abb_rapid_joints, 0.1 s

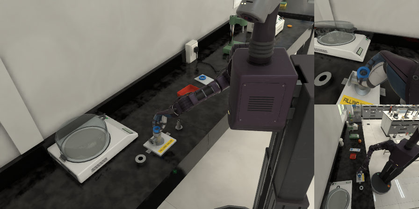R joints -3 49 -32 109 -2 -43 107, 443 -221 105, 36 46 -81, 80 -60 0, 20, tips 13 16 104, 12 61 105, 5 37 56, -8 35 49, -18 35 45. Torso joints 840. Base. Camera 181 689 970, 21 -77 -60, -98 -18 -10
MoveAbsJ [-2.9,48.6,-31.7,109.4,-2.3,-42.9,107.0], vmax, fine, tool0;
g_MoveTo 20.0;
Set_thumb [13.1,16.3,104.1];
Set_index [12.5,61.0,105.0];
Set_middle [5.4,36.8,55.7];
Set_ring [-8.1,35.1,49.3];
Set_little [-17.8,34.5,44.7];
Set_torso [840.3];
Set_base [0.0,0.0,0.0];

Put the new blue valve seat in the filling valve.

MoveAbsJ [-2.7,48.4,-31.7,109.0,-2.3,-42.6,106.9], vmax, fine, tool0;
g_MoveTo 5.2;
Set_thumb [13.2,21.8,103.2];
Set_index [13.7,56.4,104.3];
Set_middle [5.4,36.8,55.8];
Set_ring [-8.2,35.1,49.3];
Set_little [-18.3,34.6,44.1];
Set_base [-0.1,0.0,0.0];
